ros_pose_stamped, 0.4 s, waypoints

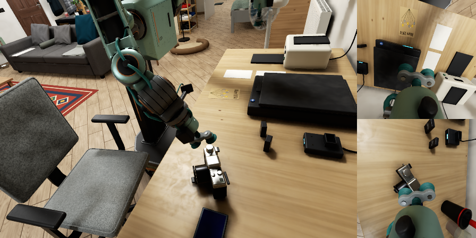R 512 -592 154, 43 22 -88, 87 16 47, 40. L 582 -14 300, 0 0 -100, 0 100 0, 40. Camera 649 -949 537, -39 69 -61, 91 38 -15
right_pose: {position: {x: 0.5122, y: -0.5921, z: 0.1544}, orientation: {x: 0.606, y: 0.755, z: 0.229, w: 0.100}}
right_gripper: {position: 0.0400}
left_pose: {position: {x: 0.5817, y: -0.0143, z: 0.3002}, orientation: {x: 0.000, y: -1.000, z: 0.000, w: 0.000}}
left_gripper: {position: 0.0400}

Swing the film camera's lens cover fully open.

right_pose: {position: {x: 0.4770, y: -0.6344, z: 0.1475}, orientation: {x: 0.575, y: 0.716, z: 0.364, w: 0.157}}
left_pose: {position: {x: 0.5817, y: -0.0146, z: 0.3002}, orientation: {x: 0.000, y: -1.000, z: 0.000, w: 0.000}}
